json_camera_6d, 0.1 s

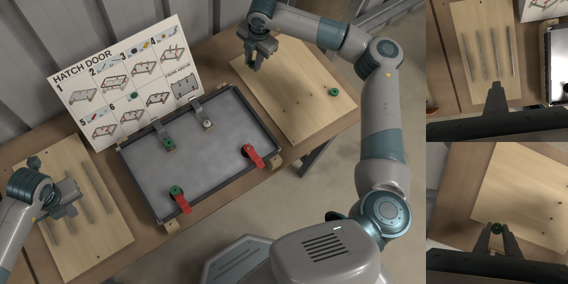R 134 -263 1276, 0 36 93, 72 65 -25, 28. L -385 191 1035, 0 37 93, 85 -50 20, 0. Base. Camera 1169, 0 -37 -93
{"right": {"position": [0.134, -0.263, 1.276], "rotation": [0.695, -0.672, 0.256, 0.719, 0.648, -0.250], "gripper": 0.028}, "left": {"position": [-0.385, 0.191, 1.035], "rotation": [-0.533, -0.785, 0.316, 0.846, -0.495, 0.198], "gripper": 0.000}, "base": [0.000, 0.000, 0.000]}

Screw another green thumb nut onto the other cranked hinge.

{"right": {"position": [0.085, -0.206, 1.239], "rotation": [0.334, -0.874, 0.353, 0.943, 0.309, -0.126], "gripper": 0.000}, "left": {"position": [-0.385, 0.191, 1.035], "rotation": [-0.533, -0.785, 0.315, 0.846, -0.495, 0.198], "gripper": 0.000}, "base": [0.000, 0.000, 0.000]}
